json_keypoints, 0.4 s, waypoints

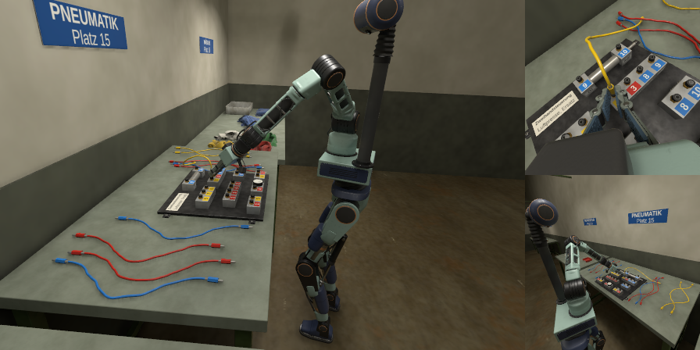R 514 336 968, 70 -15 -69, -20 -98 1, 12. Base. Camera -123 1347 1445, 35 -86 -38, -92 -39 4
{"arm": {"points": [429.9, 354.4, 1050.7, 517.8, 352.1, 967.4, 511.2, 320.6, 967.6]}, "base": [0.0, 0.0, 0.000]}

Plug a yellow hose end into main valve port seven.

{"arm": {"points": [433.7, 353.5, 1032.1, 518.0, 345.4, 946.5, 514.0, 325.8, 946.7]}}
